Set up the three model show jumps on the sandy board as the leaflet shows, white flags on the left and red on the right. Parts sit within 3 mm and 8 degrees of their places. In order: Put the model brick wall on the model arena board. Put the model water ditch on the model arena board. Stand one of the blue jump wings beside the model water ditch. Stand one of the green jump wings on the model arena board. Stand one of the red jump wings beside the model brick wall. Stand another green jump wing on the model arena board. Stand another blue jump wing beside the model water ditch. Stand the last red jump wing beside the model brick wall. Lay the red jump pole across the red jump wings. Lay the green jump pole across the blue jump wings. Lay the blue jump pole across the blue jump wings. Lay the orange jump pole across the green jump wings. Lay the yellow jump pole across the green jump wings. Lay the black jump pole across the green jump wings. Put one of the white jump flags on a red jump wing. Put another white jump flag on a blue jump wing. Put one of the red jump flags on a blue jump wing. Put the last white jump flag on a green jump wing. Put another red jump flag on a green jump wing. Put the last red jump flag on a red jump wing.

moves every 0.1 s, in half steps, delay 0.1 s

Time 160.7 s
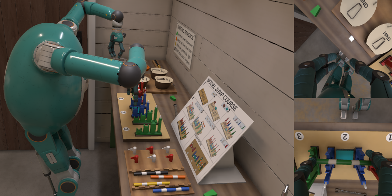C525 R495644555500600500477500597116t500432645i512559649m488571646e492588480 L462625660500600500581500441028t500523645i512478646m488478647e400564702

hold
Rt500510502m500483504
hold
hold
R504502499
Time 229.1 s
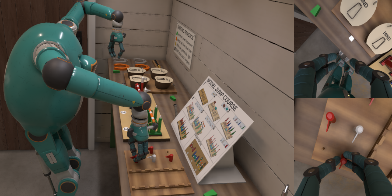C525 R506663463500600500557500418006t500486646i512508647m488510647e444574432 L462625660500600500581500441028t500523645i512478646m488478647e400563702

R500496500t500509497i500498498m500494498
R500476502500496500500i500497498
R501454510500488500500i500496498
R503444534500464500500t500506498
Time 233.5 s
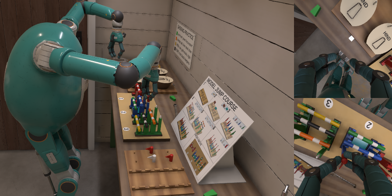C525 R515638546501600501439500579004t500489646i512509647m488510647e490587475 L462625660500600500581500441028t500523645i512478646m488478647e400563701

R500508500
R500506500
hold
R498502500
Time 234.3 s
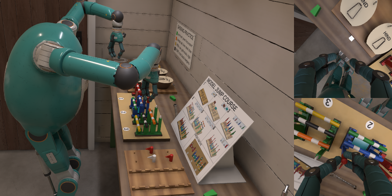C525 R515639546501600501439500579003t500489645i512509646m488509647e490588475 L462625660500600500581500441028t500523645i512478646m488478647e400563701

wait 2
R500504500t500503499m500497499
R500508500t500501500i500499500m500499500
R498510500t500499500i500501500m500501500
R498510500t500497500i500503500m500503500
R500508500t500496500i500504500m500504500
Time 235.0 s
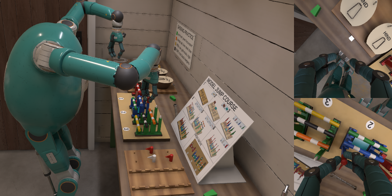C525 R515640546501600501439500579005t500487646i512509647m488510647e489588475 L462625660500600500581500441028t500523645i512478646m488478647e400563701

R502498500t500495500i500506500m500506500
R500474500t500492500i500511500m500510500
R497450496500504500500i500509500m500508500
R480454470500526500500
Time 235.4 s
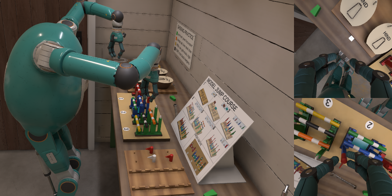C525 R515637546501600501439499579019t500481646i512517646m488518647e490588475 L462625660500600500581500441028t500523645i512478646m488478647e400563701

R460474441500550502500
R451496426500568502500
R451510424500580502500
R459516425500584502500
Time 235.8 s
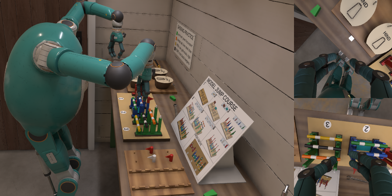C525 R506633533501600501476499597026t500478646i512521646m488521647e484584464 L462625660500600500581500441028t500523645i512478646m488478647e400563701

R469518425500586502500e442482433
R482520426500588502500
R494520426500588502500
R504520429498588502500
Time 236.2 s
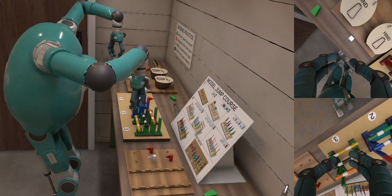C525 R501637517501600501541499591026t500478646i512521646m488521647e471581449 L462625660500600500581500441028t500523645i512478646m488478647e400563701

R515518431498588502500
R523520432500586500500
R527520434500586500500
R531518433498588500500
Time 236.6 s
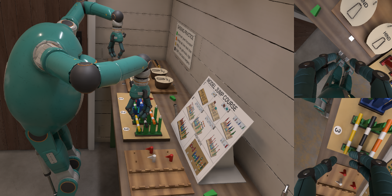C525 R504641501500600501589499546026t500478646i512521646m488521647e461578441 L462625660500600500581500441028t500523645i512478646m488478647e400563701

R531520435498586500500
R533520433500586500500
R535520431500586498500e485494492
R538520426498586498500e487492494
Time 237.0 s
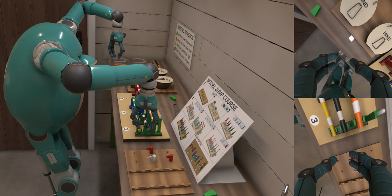C525 R512645487500600501598501482026t500478646i512521646m488521647e456578438 L462625660500600500581500441028t500523645i512478646m488478647e400563701

R540522426500584500500
R537524428500574500500
R532528437498560500500
R524526454498544498500
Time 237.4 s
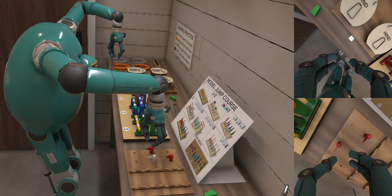C525 R520651471499600501571501430026t500478646i512521646m488521647e454578437 L462625660500600500581500441028t500523645i512478646m488478647e400563701

R515524474498526498500
R507514489500512498500
hold
hold
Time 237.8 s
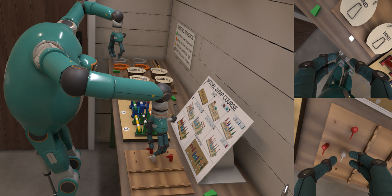C525 R523655466500600500557500418026t500478646i512521646m488521647e455580437 L462625660500600500581500441028t500523645i512478646m488478647e400563701

hold
R500520500
R500538502
R500540502
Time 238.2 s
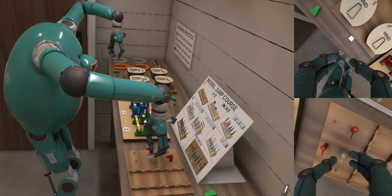C525 R523658466500600500557500418026t500478646i512521646m488521647e455581437 L462625660500600500581500441028t500523645i512478646m488478647e400563701

R500530500
R498516500
R498506500
hold
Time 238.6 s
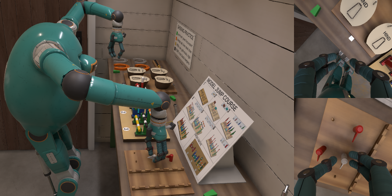C525 R523663466500600500557500418026t500478646i512521646m488521647e456584437 L462625660500600500581500441028t500523645i512478646m488478647e400563701

R500500500
Rt500504500i500496500m500495500
Rt500505500i500495500m500494500
Rt500505500
Rt500505500i500495500m500494500
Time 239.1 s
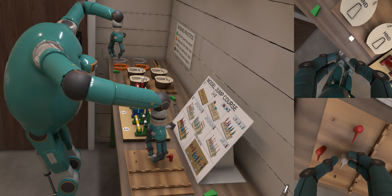C525 R523663466500600500557500418019t500482646i512518646m488517647e456584437 L462625660500600500581500441028t500523645i512478646m488478647e400563701

Rt500505500i500495500m500494500
Rt500505500i500495500m500494500
Rt500505500i500495500m500494500
Rt500505500i500495500m500494500
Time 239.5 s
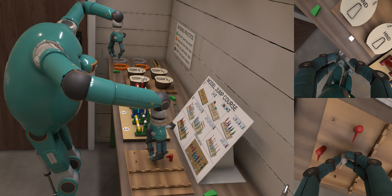C525 R523663466500600500557500418008t500487646i512512647m488511647e456584437 L462625660500600500581500441028t500523645i512478646m488478647e400563701

Rt500501500i500495500m500499499
Rt500502499i500499500m500497499
Rt500506497i500497498m500495497
Rt500509496i500496497m500492497
